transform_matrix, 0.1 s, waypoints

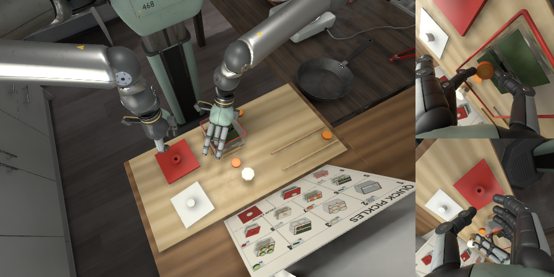R 430 -182 166, 0 0 -100, -89 46 0, 30, tips 0 -25 145, 23 23 146, 0 23 146, -23 23 147. L 472 -16 84, 29 -30 -91, -64 64 -42, 32, tips 0 26 145, 23 -93 137, 0 -23 147, -23 -93 137. Base. Camera 777 -138 761, -43 11 -90, 44 89 -10
right matrix: -0.459 -0.888 -0.003 0.430 -0.888 0.459 0.002 -0.182 0.000 0.003 -1.000 0.166; gripper: 0.030; thumb: 0.000 -0.025 0.145; index: 0.023 0.023 0.146; middle: 0.000 0.023 0.146; ring: -0.023 0.023 0.147
left matrix: -0.710 -0.642 0.289 0.472 -0.704 0.644 -0.300 -0.016 0.007 -0.416 -0.909 0.084; gripper: 0.032; thumb: 0.000 0.026 0.145; index: 0.023 -0.093 0.137; middle: 0.000 -0.023 0.147; ring: -0.023 -0.093 0.137
base: 0.000 0.000 0.000

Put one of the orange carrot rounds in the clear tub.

right matrix: -0.453 -0.892 -0.006 0.430 -0.892 0.453 0.000 -0.182 0.002 0.005 -1.000 0.166; index: 0.023 0.022 0.146
left matrix: -0.716 -0.639 0.282 0.472 -0.698 0.648 -0.304 -0.016 0.011 -0.414 -0.910 0.080; gripper: 0.017; thumb: 0.000 0.025 0.144; middle: 0.000 -0.020 0.146; ring: -0.023 -0.095 0.136
